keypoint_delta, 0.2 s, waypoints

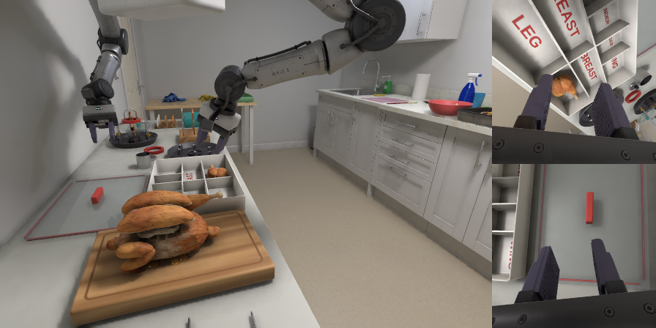R -455 226 833, 27 72 -64, -92 0 -39, 40. L -97 212 710, -35 91 20, -85 -40 35, 48. Base. Camera 393, 0 36 93, 100 1 0

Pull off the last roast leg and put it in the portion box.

R500500500 L518506441491481524477495512 B500500500
